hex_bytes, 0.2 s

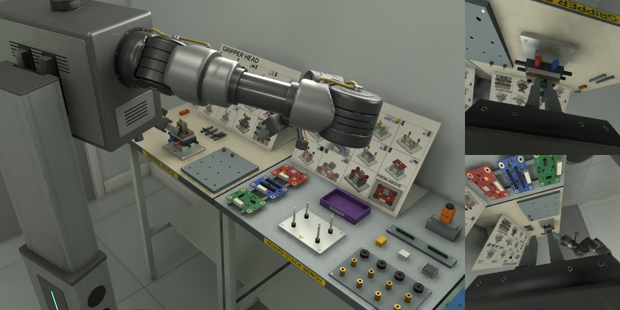R 85 667 1143, -46 71 54, -75 1 -66, 21. L -221 816 1428, 53 71 47, -66 0 75, 10. Base. Camera 1774, -1 54 84, 100 1 0

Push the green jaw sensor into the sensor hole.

800800800800800800CE67D580182F800800800FF8800800800
